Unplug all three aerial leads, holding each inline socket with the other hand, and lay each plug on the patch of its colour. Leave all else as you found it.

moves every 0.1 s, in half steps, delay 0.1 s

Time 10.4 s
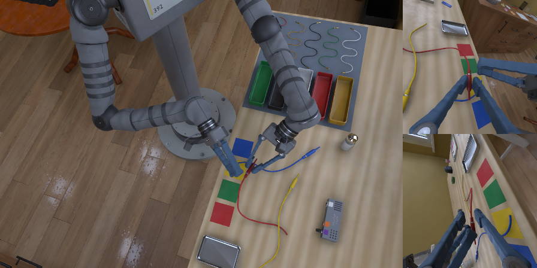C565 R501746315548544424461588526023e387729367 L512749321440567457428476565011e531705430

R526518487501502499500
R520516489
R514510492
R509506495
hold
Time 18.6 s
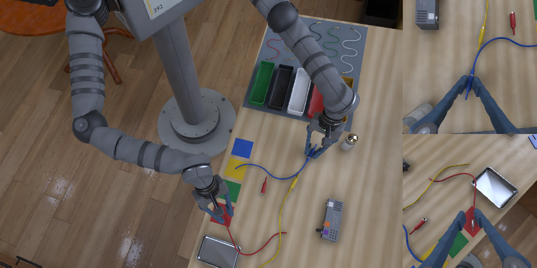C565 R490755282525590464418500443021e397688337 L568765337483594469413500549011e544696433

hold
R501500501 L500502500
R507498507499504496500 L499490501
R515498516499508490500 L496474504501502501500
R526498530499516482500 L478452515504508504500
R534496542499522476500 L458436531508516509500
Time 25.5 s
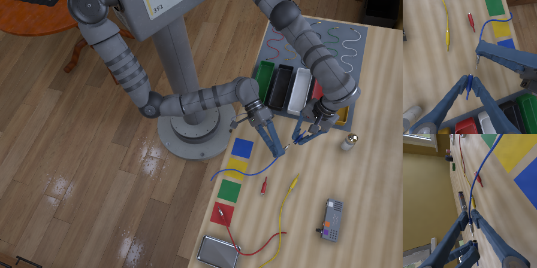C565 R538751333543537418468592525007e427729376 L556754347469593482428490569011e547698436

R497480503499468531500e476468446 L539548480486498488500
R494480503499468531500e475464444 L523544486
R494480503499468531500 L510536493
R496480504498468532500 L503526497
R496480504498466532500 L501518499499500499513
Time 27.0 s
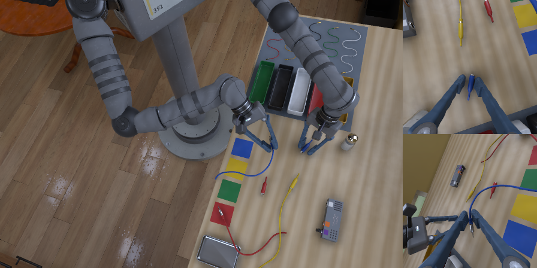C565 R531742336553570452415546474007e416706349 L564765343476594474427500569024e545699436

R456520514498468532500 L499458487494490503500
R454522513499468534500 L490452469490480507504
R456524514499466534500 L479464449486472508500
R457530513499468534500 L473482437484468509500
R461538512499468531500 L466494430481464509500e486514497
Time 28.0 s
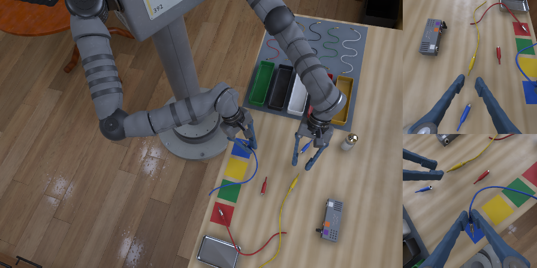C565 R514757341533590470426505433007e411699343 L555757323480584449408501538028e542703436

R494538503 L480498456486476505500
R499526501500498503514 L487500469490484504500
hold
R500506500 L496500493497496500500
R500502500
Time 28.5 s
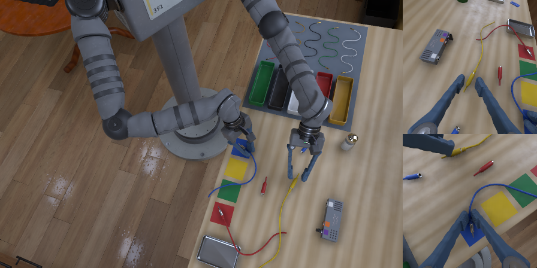C565 R513765341529592472429500429007e412701345 L551757314486578439403500522028e537705434

L500500500
hold
hold
hold
hold
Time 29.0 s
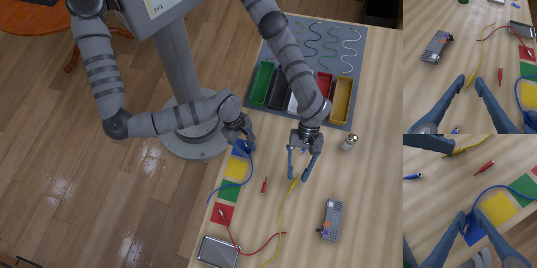C565 R513765342529591472430500429021e412701345 L551757314487578439402500521028e537706434

hold
hold
hold
hold
hold
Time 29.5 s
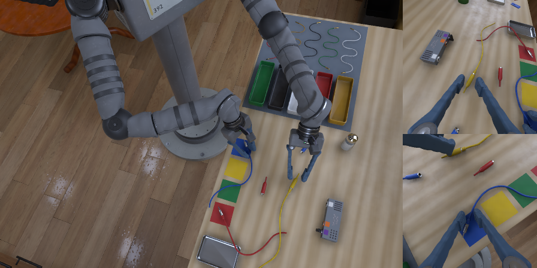C565 R513765342529591472430500429021e412701345 L551757314487578439402500521028e537706434

hold
R500502500500504500500
R499502499500510500500
R497502500500522500500
R496502501500532500500
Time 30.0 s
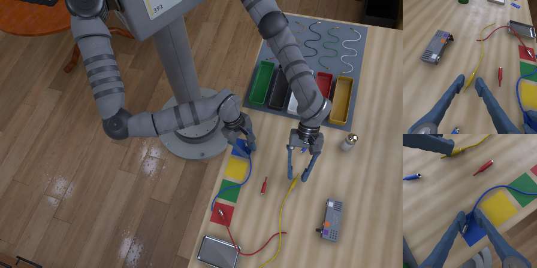C565 R513765341528591471427500431021e413701345 L551757314487578439402500521028e537706434

R496502504500538500500
R496502507500542500500
R494502506500540500500
R496502507500536500500
R496502507500528500500
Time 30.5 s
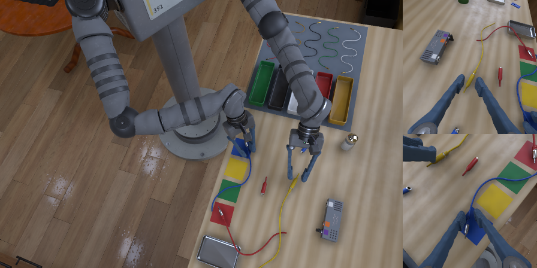C565 R512765342519591464411500455021e419702347 L551757314487578439402500521028e537706434

R497502506500520500500
hold
hold
hold
R500502503500500500490
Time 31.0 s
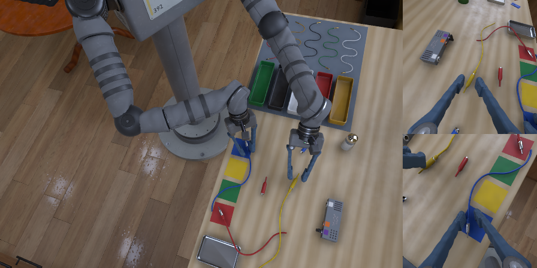C565 R511765342514591461406500465021e421702348 L551757314487578439402500521028e537706434

R500502503500500500490
R500502503501500501490
hold
R500500500500500500488
hold
hold
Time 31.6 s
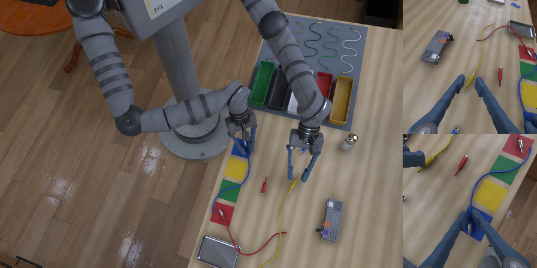C565 R511765343514591462406500465011e421702348 L551757314487578439402500521028e537706434

hold
R500498497500502500500
R495496491500510500500
R488494484500522500500
R482498481500528500500
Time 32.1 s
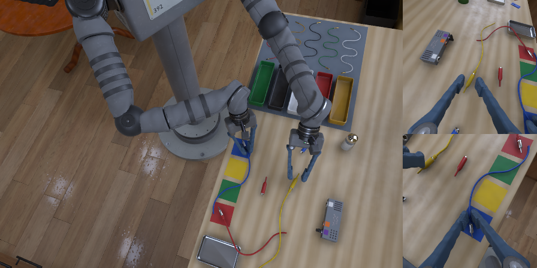C565 R511765342513591461406500467006e421702348 L551757314487578439402500521028e537706434

R482502481500530500515
R486504485500520500500
hold
R499502499500504500500
hold
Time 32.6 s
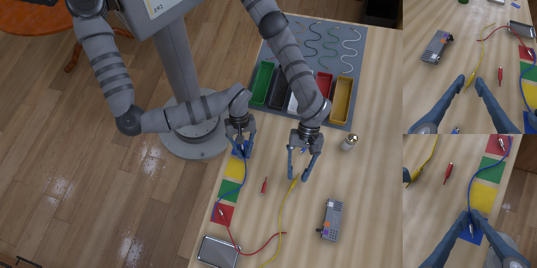C565 R508765339507591460401500483017e421702348 L551757314487578439402500521028e537706434

hold
hold
hold
R498492504 L497512494
R498480507 L497526489
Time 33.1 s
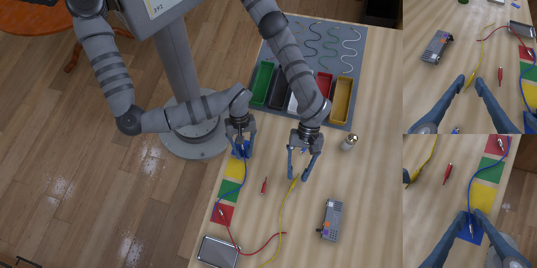C565 R508765339506591460401500484021e422702348 L551757314487578439402500521028e537706434

R498462510 L496536484
R498452510 L496536484
R498454510 L497530489
R498464507 L497522491
hold
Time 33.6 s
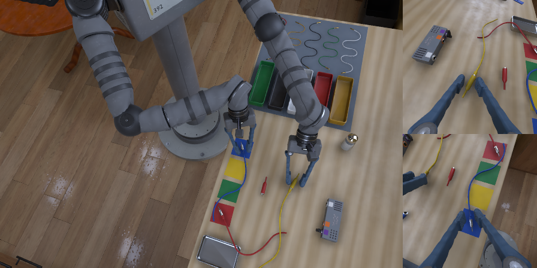C565 R507756341507591460401500484022e422698346 L550764311486578439402500522028e533703429

R500492503
hold
L500504500500500500472
hold
hold
hold
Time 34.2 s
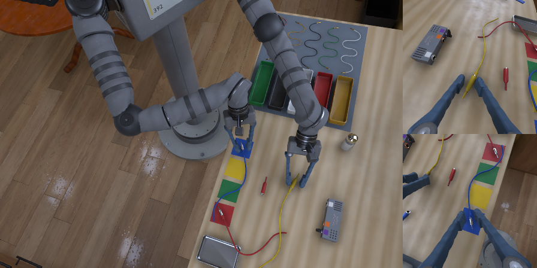C565 R507755341507591460401500484022e422698346 L550764310487578438402500521028e533703429

hold
L499502501
R501500499 L499500501
R504500496499502496500 L499486501
R506498492497506489500 L496470504501502501500
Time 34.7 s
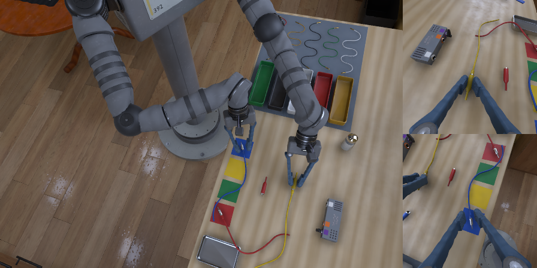C565 R507755341507591460401500484022e422698346 L550764310487578438402500522011e533703429

R512496486496510479500 L480448519503512506500
R516496479495516469500 L464438540505522511500
R520496475494518462500 L450444555508530517500
R523494472493520460500 L446458559509532519500
R525492471493520457500 L454474547509528516500
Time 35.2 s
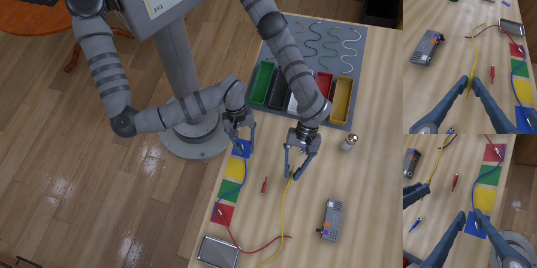C565 R510755338518588457402516492022e418700346 L545755316477578442405495531011e537706434

R523492472493520457500 L467484534507520510500
R522494471493520457500 L483490519504512507500
R522492471493520457500
R523492472493522457500
R522492471493522457500 L499500499
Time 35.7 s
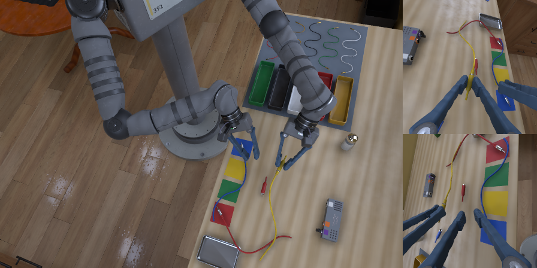C565 R516753331538576447413549507022e409707347 L538751323463578450411486543011e539706436

R523492472491520459500
R522492471491520459500
R522492471491520459500
R521492472493522457500
R522490471493522457500
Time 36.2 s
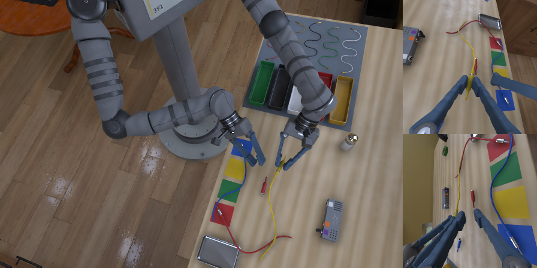C565 R521751325550559436434573517022e406713351 L538751323463578450411486543011e539706435

R522492474493520457500
R519492474493520460500
R516492476492518463500
R513494482494514470500
R509496486495510480500
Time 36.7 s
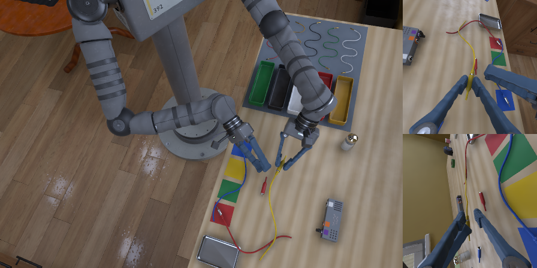C565 R525749320554542427459589521022e407719356 L538751323463578450411486543011e539706435

R504498493497506489500
R503498497
R501498499499500499500
hold
R500500500
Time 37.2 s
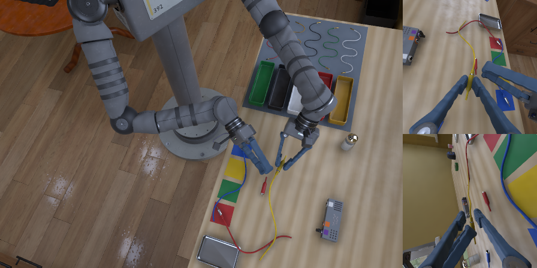C565 R526749318554535424469593521022e408721358 L538751323463578450411486543011e539706435

R501502499
R510506493500498500500
R522510488501496499500
R529512484501494499500e517484489
R529512484
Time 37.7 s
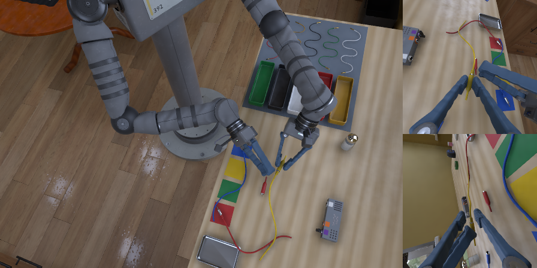C565 R529750316555535425469593520022e409720358 L538751323463578450411486543011e539706435

R523510486
R517508492
R510504496
hold
hold
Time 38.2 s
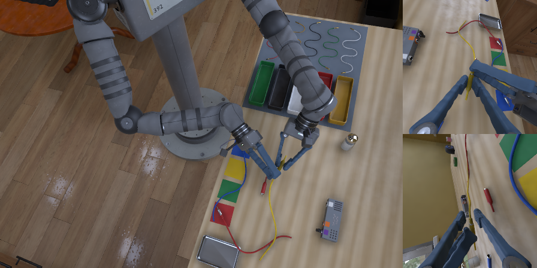C565 R533752314557535425469593520022e413718357 L538751323463578450411486543011e539706435

R500500500500498500478
hold
hold
hold
hold
hold
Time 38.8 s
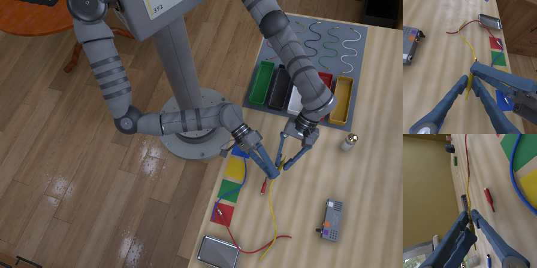C565 R533752314557535426469593520007e413718357 L538751323463578450411486543011e539706435

L500500500500502500500
L499500501499510501500
R499500499 L499500501499520501500
R495500491 L499500501499520501500
R489500483
